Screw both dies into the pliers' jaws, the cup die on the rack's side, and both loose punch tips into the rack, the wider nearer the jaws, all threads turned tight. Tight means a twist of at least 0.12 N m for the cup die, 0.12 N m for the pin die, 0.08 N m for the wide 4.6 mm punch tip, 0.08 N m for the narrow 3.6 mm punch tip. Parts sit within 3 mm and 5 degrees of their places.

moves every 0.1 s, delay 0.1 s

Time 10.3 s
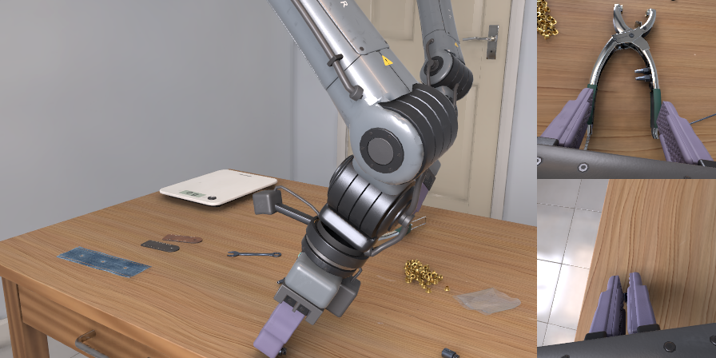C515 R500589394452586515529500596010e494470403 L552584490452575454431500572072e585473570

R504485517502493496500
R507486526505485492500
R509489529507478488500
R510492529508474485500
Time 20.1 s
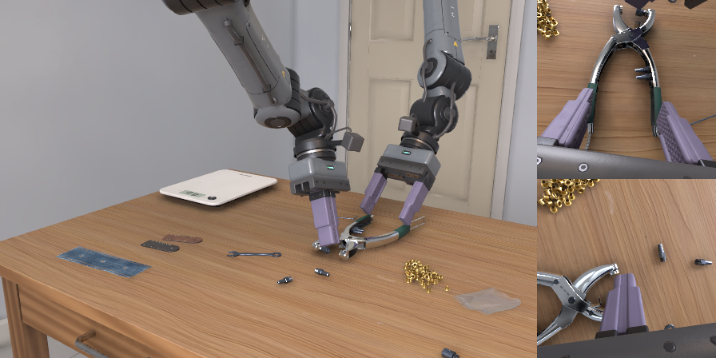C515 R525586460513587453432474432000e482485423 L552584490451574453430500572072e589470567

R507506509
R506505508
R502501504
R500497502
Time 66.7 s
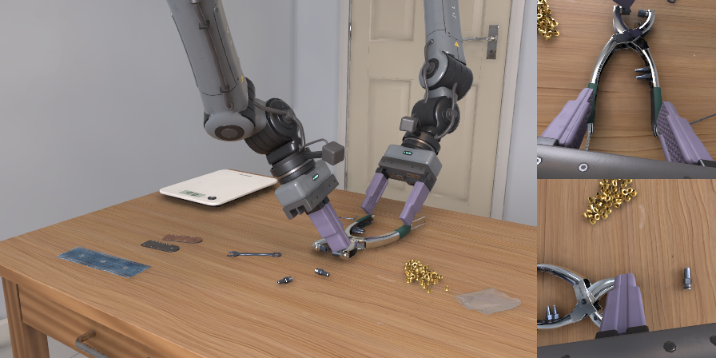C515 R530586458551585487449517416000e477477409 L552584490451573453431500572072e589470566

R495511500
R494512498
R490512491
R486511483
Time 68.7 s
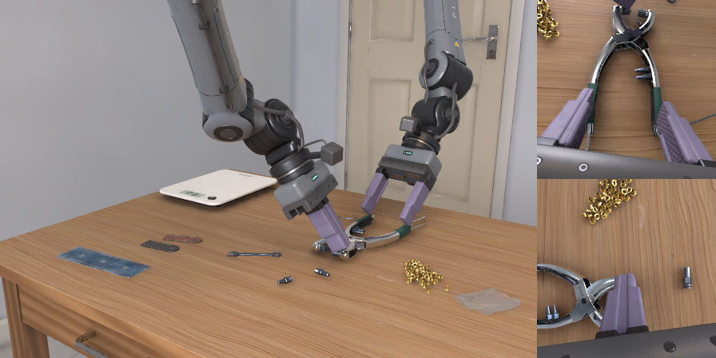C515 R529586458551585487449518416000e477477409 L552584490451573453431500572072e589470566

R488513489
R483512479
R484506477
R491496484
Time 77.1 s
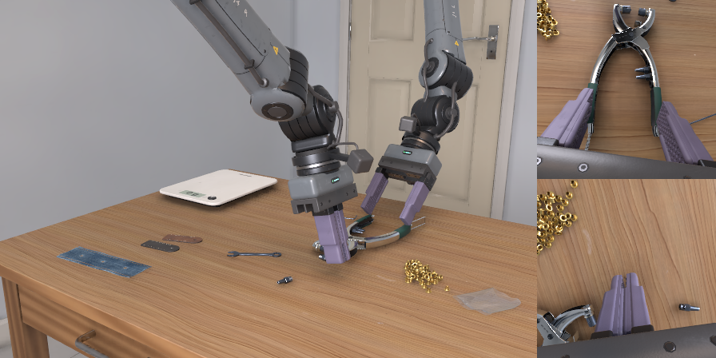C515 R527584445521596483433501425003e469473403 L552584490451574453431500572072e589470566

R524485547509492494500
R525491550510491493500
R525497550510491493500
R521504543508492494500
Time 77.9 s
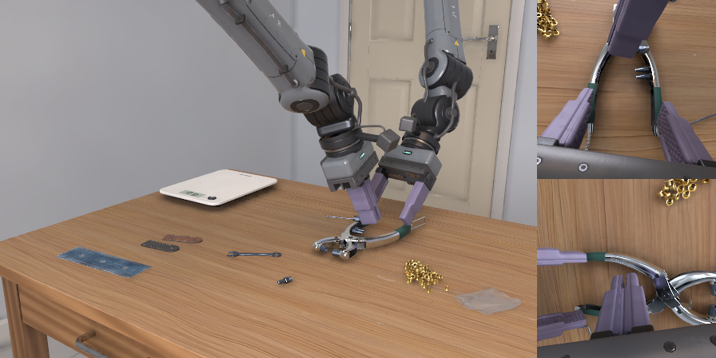C515 R544582477537593506450526418003e479479413 L552584490451574453431500572072e589470566

hold
hold
hold
R499502500
R499505500
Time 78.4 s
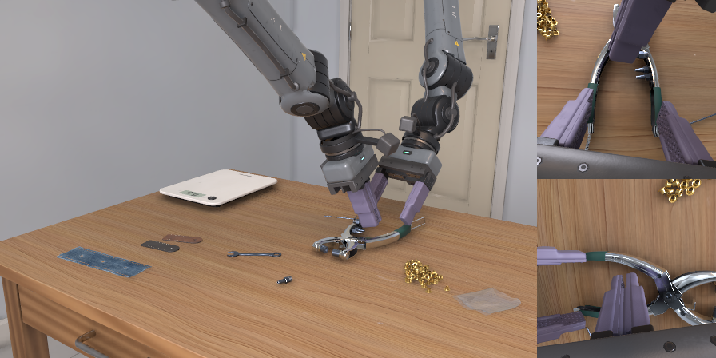C515 R544583477537593506449526418003e480480414 L552584490451574453431500572072e589470566

R499509500
R499511500 L503505502
R499510500
R500507500
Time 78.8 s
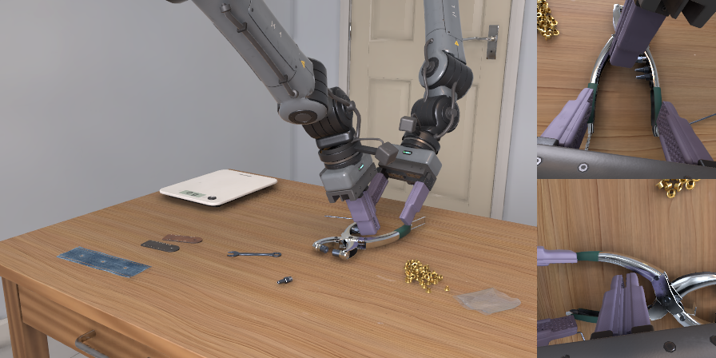C515 R544587477537593507449526418003e480481415 L552584490451574453431500572072e589470566

R499503500
R498501501
R497501502
R497500502
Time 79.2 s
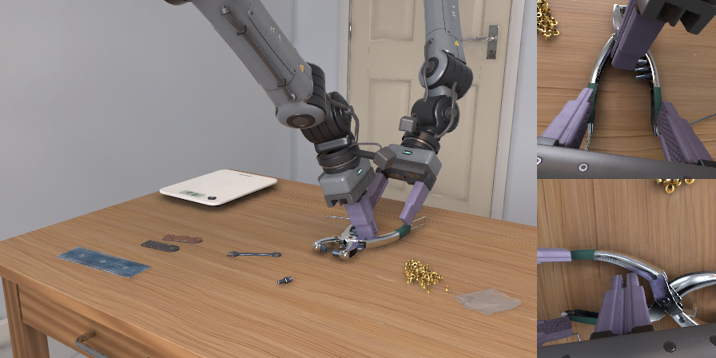C515 R543588477537593506449526418003e481481416 L552584490451574453431500572072e589470566

R498500501497500502500 L502506503
R498500501495499504500
R498500501492499505500 L502508504
R498500501490500506500 L501509504
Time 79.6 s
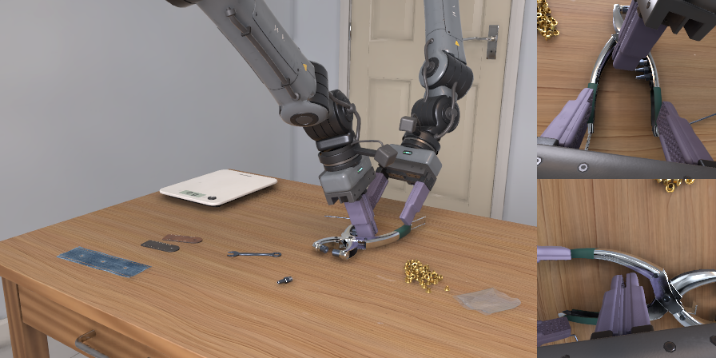C515 R543588478533594501449519416003e481482418 L552584490451574453431500572072e589470566

R498500501488500507500 L500510505
R498500501489500507500 L500512506
R498500501491500506500 L499513506
R498500501492500505500 L499514507
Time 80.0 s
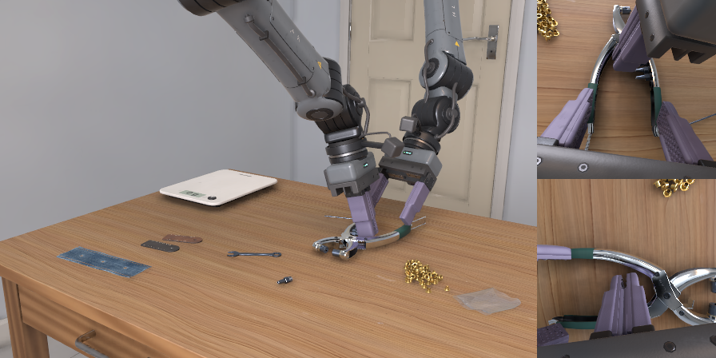C515 R543588478524596485448500414004e486484424 L552584490451573453431500572072e589470566

R498500501494500504500 L498515507
R498500501497500502500
R500500500499498501500
R502500500500496500500
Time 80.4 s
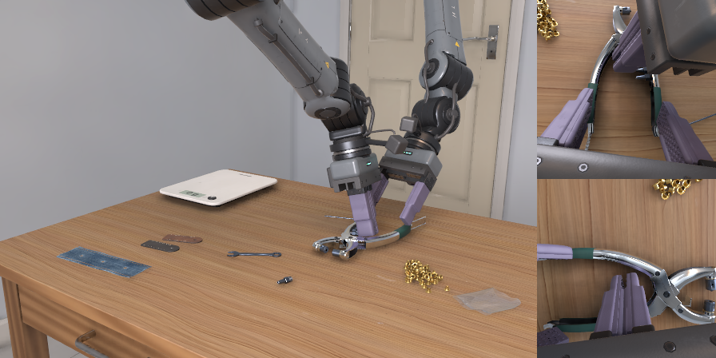C515 R543588478520596478449491415004e488486428 L552584490451573453431500572072e589470566

R504500500500493500500
R505500501500490500500
R505500501500489500500
R505500501500490500500
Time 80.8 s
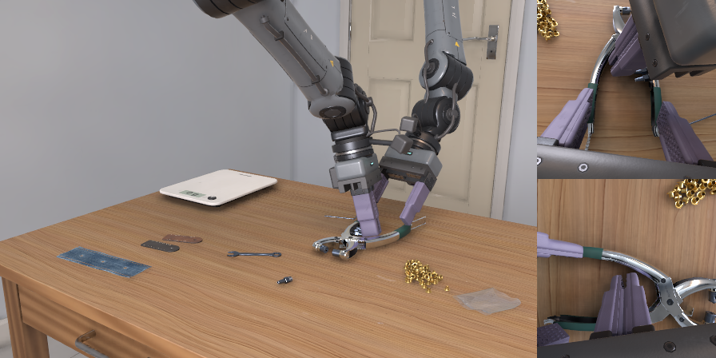C515 R545588478522596481460491409004e490485427 L552584490451573453431500572072e589470566

R503500498500494500500
R502500496
R502500495
hold
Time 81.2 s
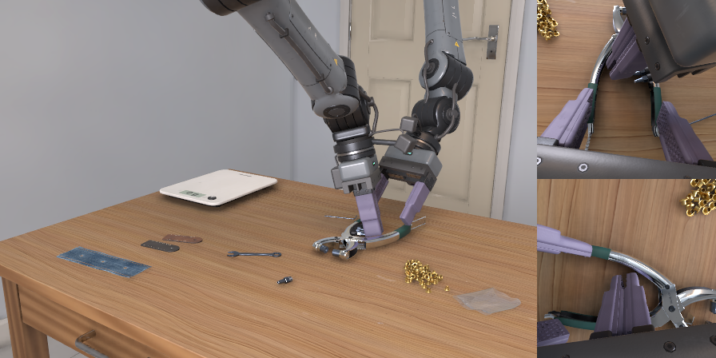C515 R546588479523596484467492406004e492484426 L552584490451573453431500572072e589470566

hold
R500500498 L498516508
R498500500499500499510
R498500501499500499509
L497517508
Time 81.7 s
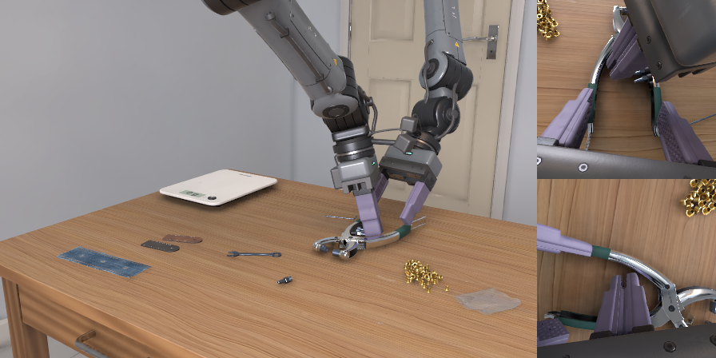C515 R546588479524596483467492406004e492484426 L552584490450573452431500572072e589470566

hold
hold
hold
R498499499
R498496500
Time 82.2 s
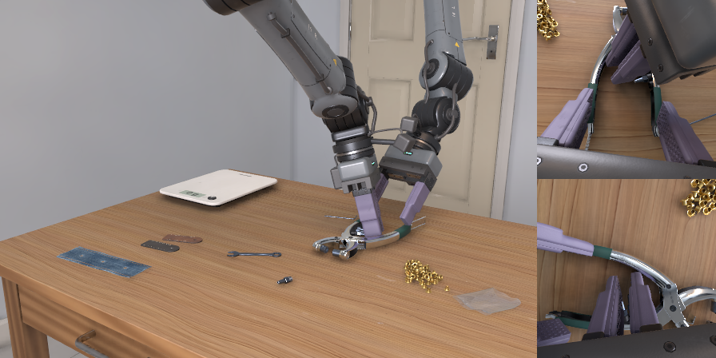C515 R546588479524596483467491406013e492484426 L552584490450573452431500572072e589470566

R498492500
R497493500504500496500
R495497498507500492500
R493500495508500490500
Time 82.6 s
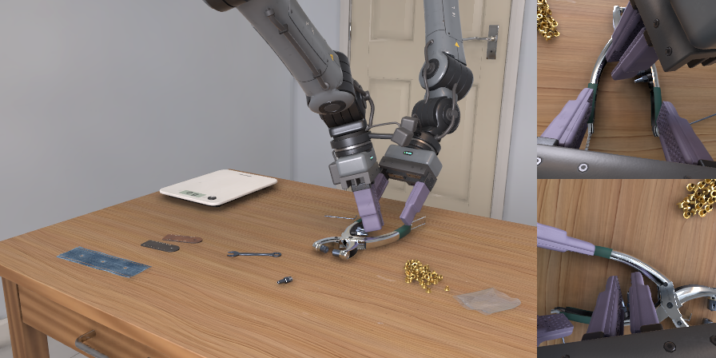C515 R545586478528595486467496406013e491483423 L552584490450573452431500572072e589470566

R494500497509500491500
R496500499506500494500
hold
R498500501500500500500
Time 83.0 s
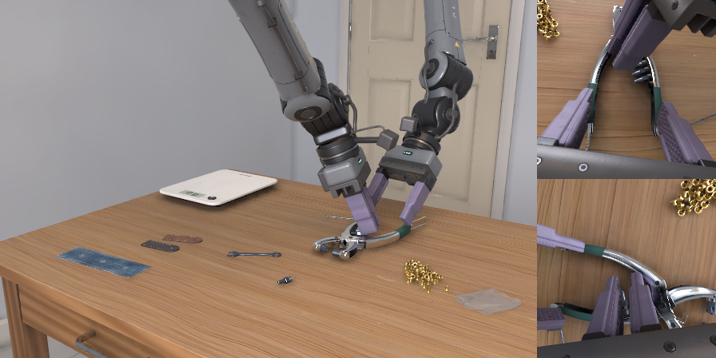C515 R544586477538592495467509406013e491480416 L552584490450573452431500572072e589470566

R499500500500500500487
hold
hold
hold
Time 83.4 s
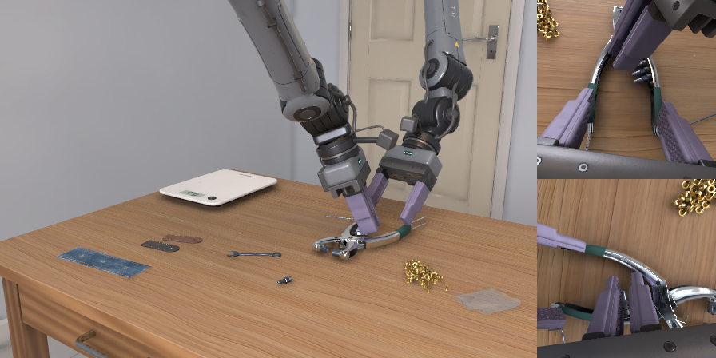C515 R544585477539592495467509406008e491480416 L552584490450573452431500572072e589470566

hold
hold
R498501501
R497505501
R497508501
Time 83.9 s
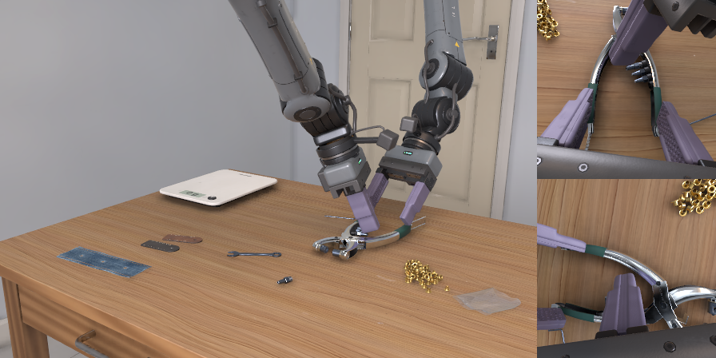C515 R544586477539592495467509406000e491480416 L552584490450573452431500572072e589470566

R498505506
R500502511
R501502514
R501502514
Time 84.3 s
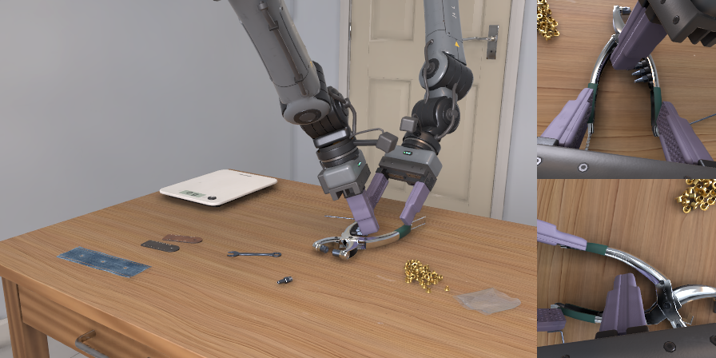C515 R544587479539592494467508406000e491480418 L552584490451573453431500572072e589470566

R500499509
R499496503
R497498493
R494501486
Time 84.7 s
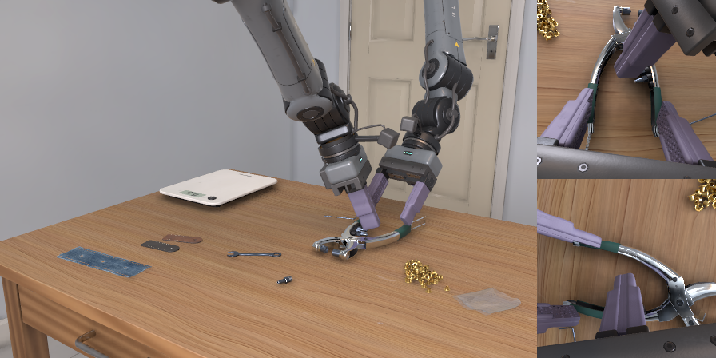C515 R545586481539592495467509406000e492481419 L552584490450573452431500572072e589470566

R493505490
R495507498
R499504506
R500502511
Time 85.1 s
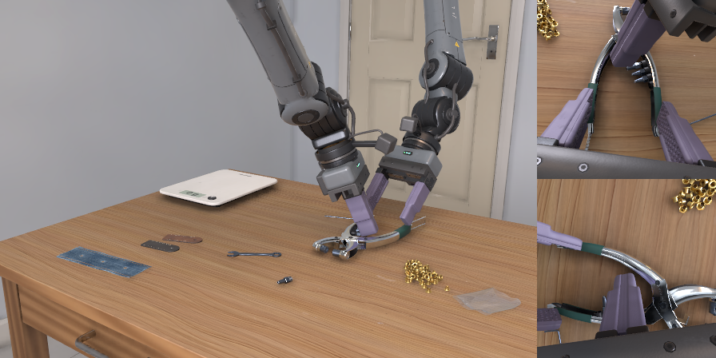C515 R544587477539592495467509406000e491480417 L552584490450573452431500572072e589470566

R501502515
R502502515
R501499510
R499496503
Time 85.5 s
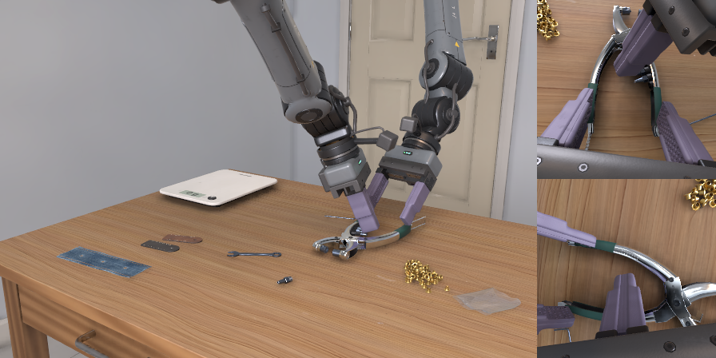C515 R545587481538592494467508406000e492481419 L552584490451573453431500572072e589470566

R497498493
R494501486
R494505490
R496507498
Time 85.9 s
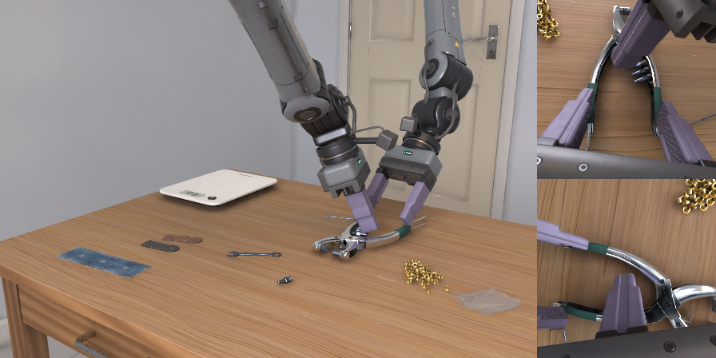C515 R544586477539592495467509406000e491480417 L552584490450573452431500572072e589470566

R498504507
R500502511
R501502514500500501500
R501502515
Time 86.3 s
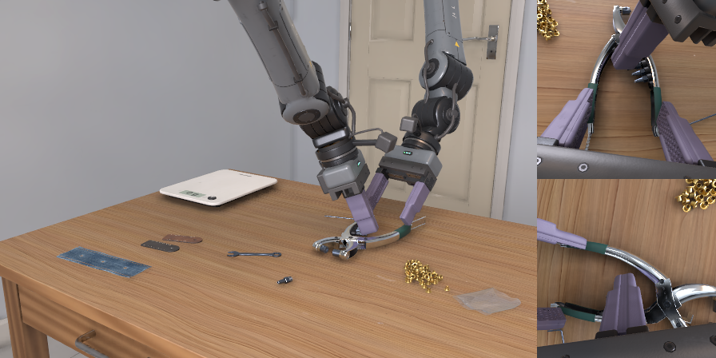C515 R544587479538592494467508406000e491480418 L552584490451573453431500572072e589470566

hold
hold
R498503504
hold
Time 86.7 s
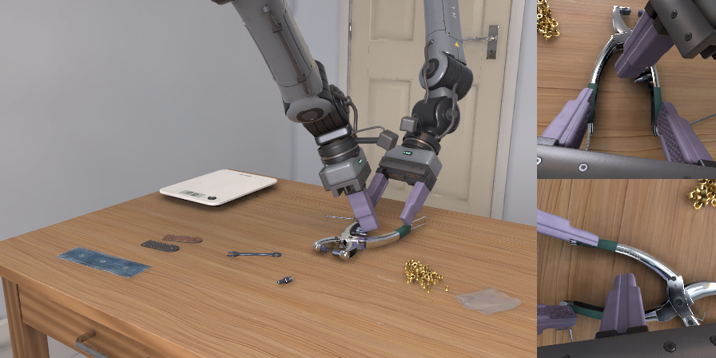C515 R545587481538592494466508406000e492481420 L552584490451573452431500572072e589470566

hold
R498499502
R499496500
R497498493
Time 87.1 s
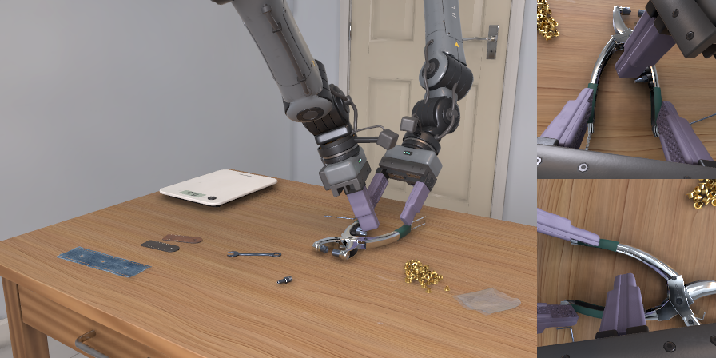C515 R545586481538592494467508406000e492481420 L552584490450573452431500572072e589470566

R494501487
R493505490
R496507498
R499505506
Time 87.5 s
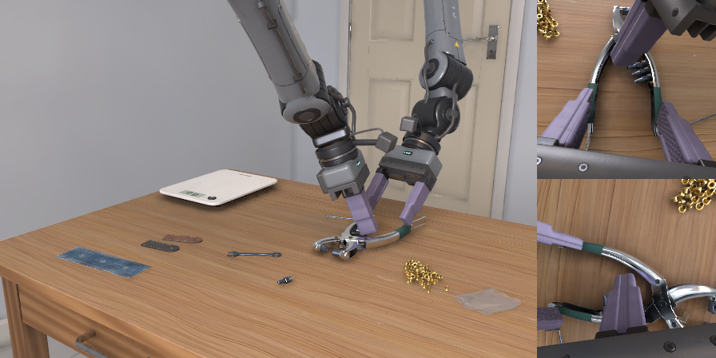C515 R543587477538592495467508406000e491480417 L552584490450573452431500572072e589470566

R500502511
R501502515
R502502514
R501499510
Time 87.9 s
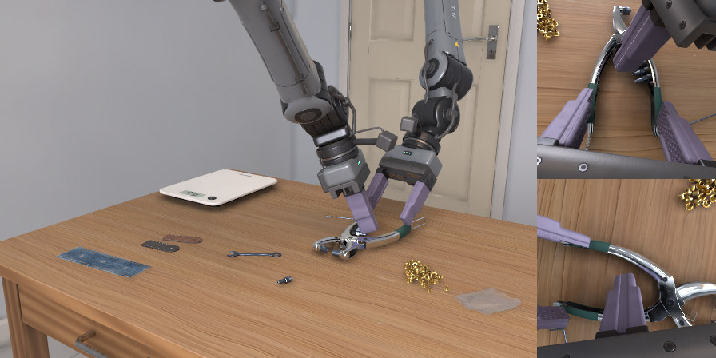C515 R544587480538592494466508406000e492481419 L552584490451573453431500572072e589470566

R499496503
R497498493
R494501486
R494505490
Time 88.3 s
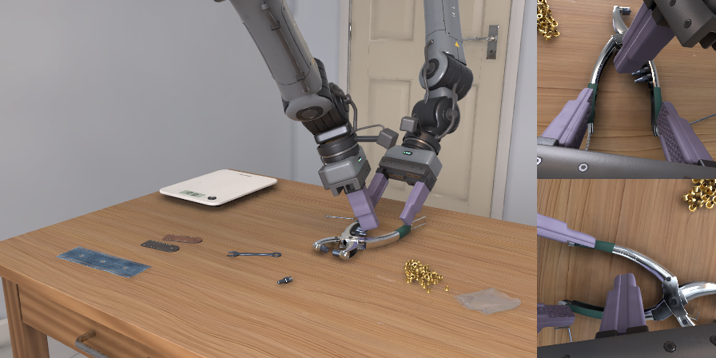C515 R544586479538592495467508406000e492481418 L552584490450573452431500572072e589470566

R496507498
R499504507
R500502511
R501502515
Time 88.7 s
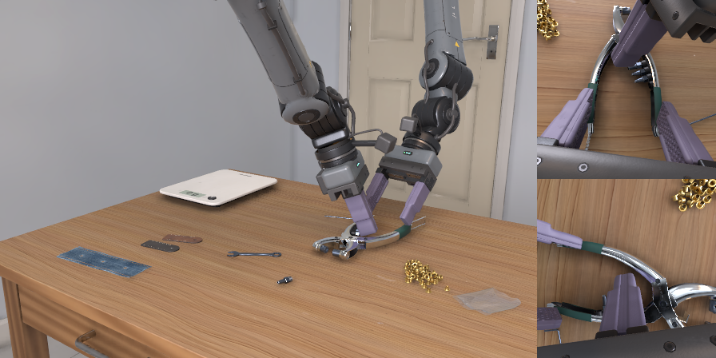C515 R543587478538592494466508406000e491480417 L552584490451573453431500572072e589470566

R501502514
R501499510
R499496503
R497498493
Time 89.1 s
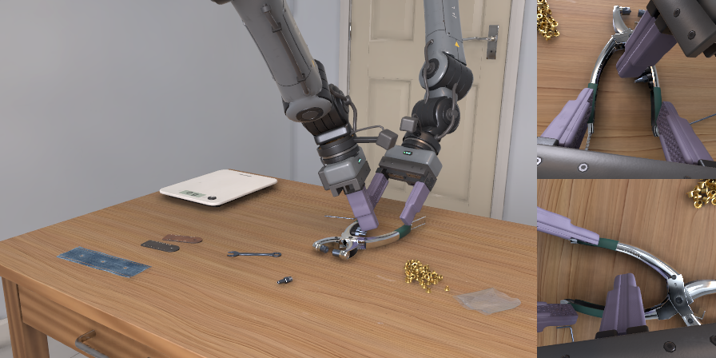C515 R545586482538592494467508406000e492481420 L552584490450573452431500572072e589470566

R494501486
R494505490
R496507498
R498504506
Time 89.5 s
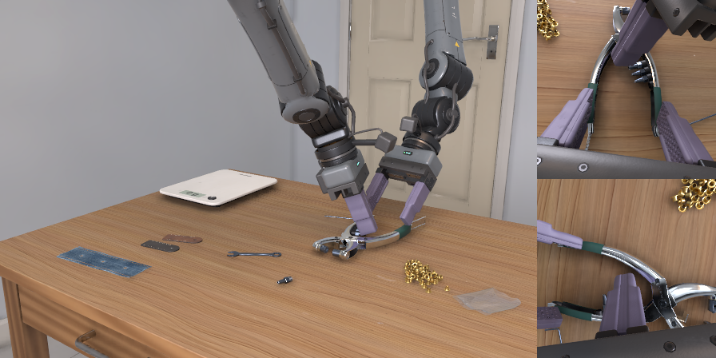C515 R543587477538592495467508406000e491480417 L552584490451573452431500572072e589470566

R500502511
R501502515
R501502515
R500499510
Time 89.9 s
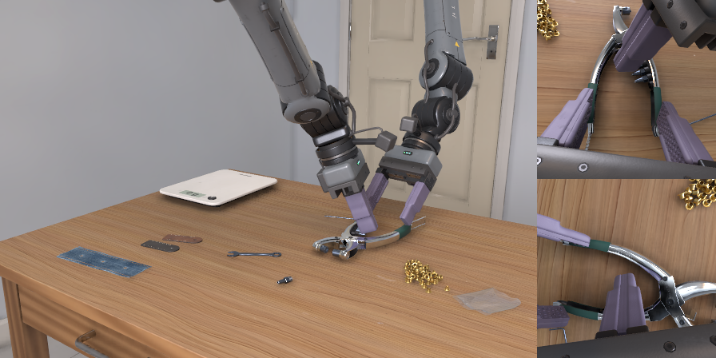C515 R544587480538592494466508406000e492481419 L552584490451573453431500572072e589470566

R499496503
R497498494
R494501486
R494505490
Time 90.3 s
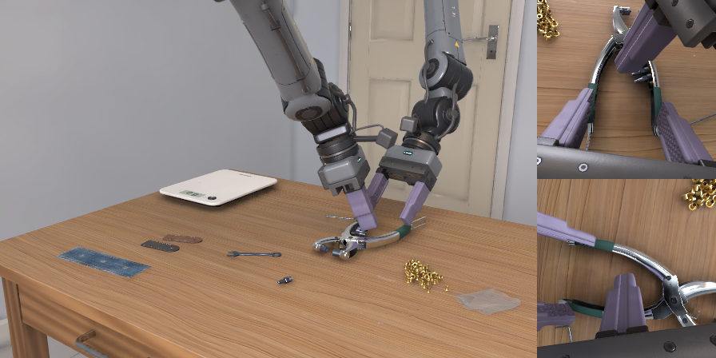C515 R544586479538592495467508406000e492481418 L552584490450573452431500572072e589470566

R496507498
R498505507
R500502511
R501502515
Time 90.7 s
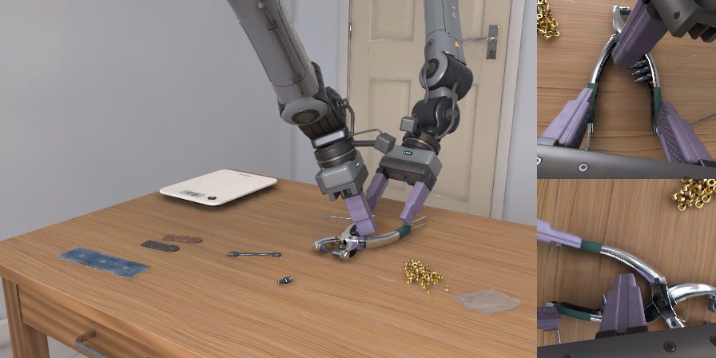C515 R543587477538592494466507406000e491480417 L552584490451573453431500572072e589470566

R502502518
R501502515
hold
R499503506
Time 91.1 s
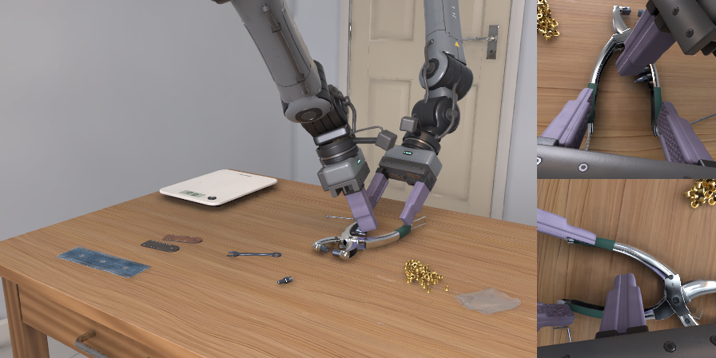C515 R544587481538592493466507406000e492481420 L552584490451573453431500572072e589470566

hold
R499502505
R499499504
R499497501
R497497495
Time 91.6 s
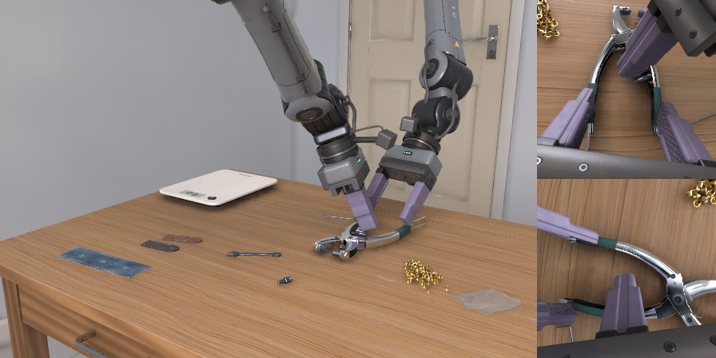C515 R544586482538592494467508406000e492481420 L552584490450573452431500572072e589470566

R496500491
R495507495
R495511499
R496508503
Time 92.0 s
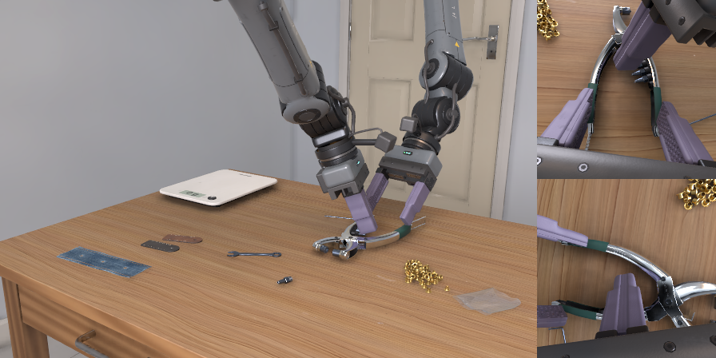C515 R544587479538592495467508406000e491481418 L552584490451573453431500572072e589470566

R497508506
R498507508
R498507510
hold
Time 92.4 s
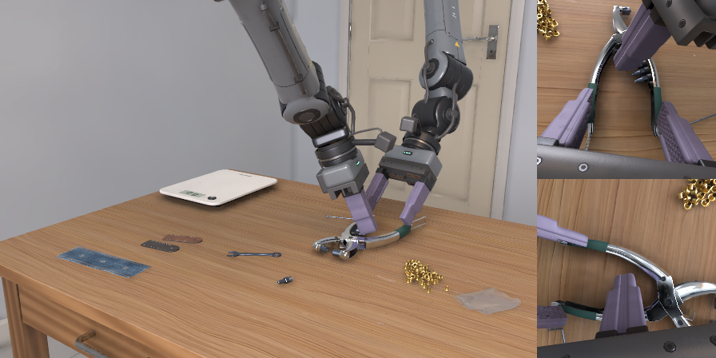C515 R544587479538592493466507406000e492481419 L552584490451573453431500572072e589470566

R498507511
hold
hold
R498504507
R498501504
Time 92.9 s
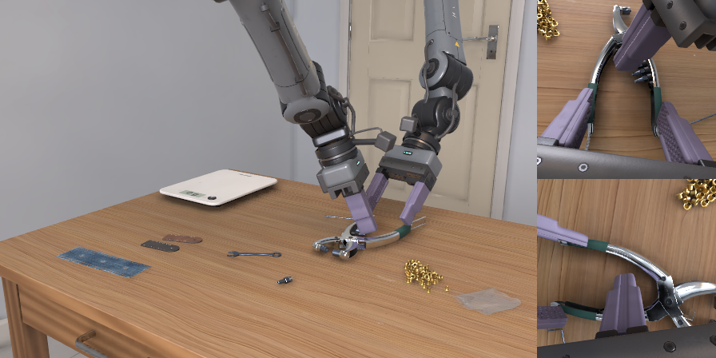C515 R544587479538592493466506406000e492481419 L552584490451573453431500572072e589470567

R498499502
R498496501503500500500e494499495
R498497499507500499500
R496499500512499499500
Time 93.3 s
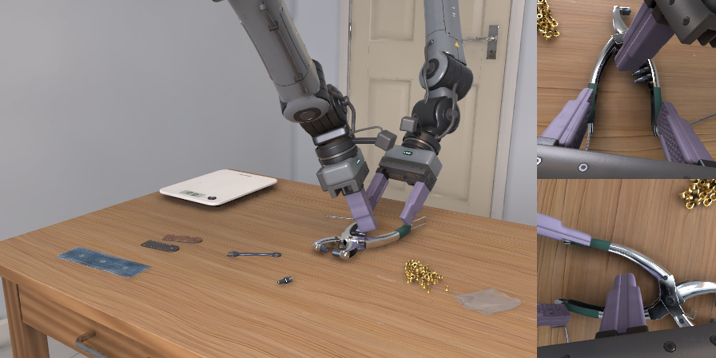C515 R544586479538592495467509406000e491481417 L552584490450573452431500572072e589470566

R495500500515498500500
R495501500516498500500
R495502501515499500500
R495502501514499500500
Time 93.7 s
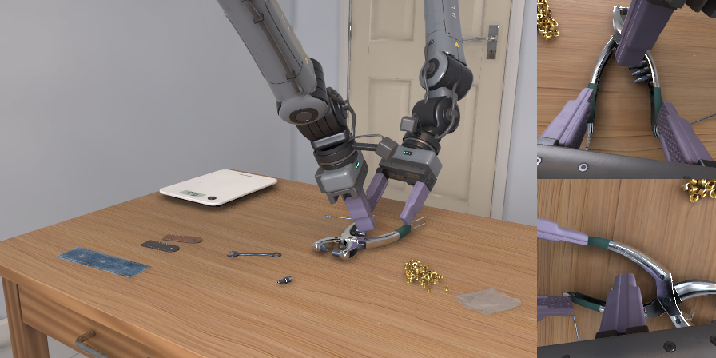C515 R543586479539591515469529409000e486478411 L552584490451573453431500572072e589470566

R496503501509499500500
R498503501
R499504505
R498504507
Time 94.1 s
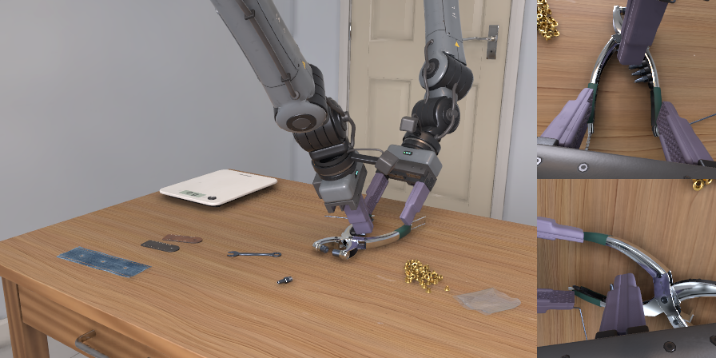C515 R542587479539588527470540414000e484476409 L552584490451573452431500572072e589470566

R497505510
R497507513
R497508515
R497509517
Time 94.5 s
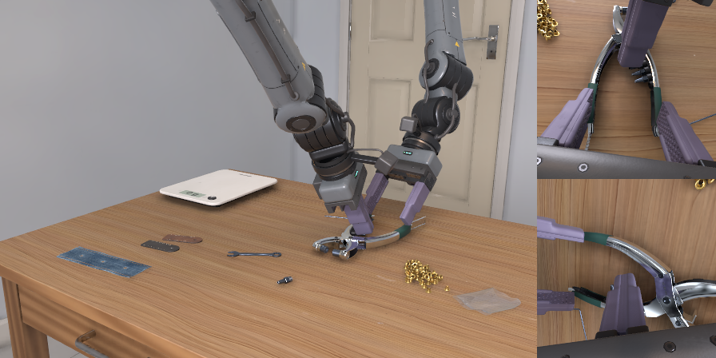C515 R542587479540588526469540413000e484477410 L552584490451573453431500572072e589470567

R497509517499499501500 L497517508
R497509518496499502500
R497510518492500504500
R497510518488500505500
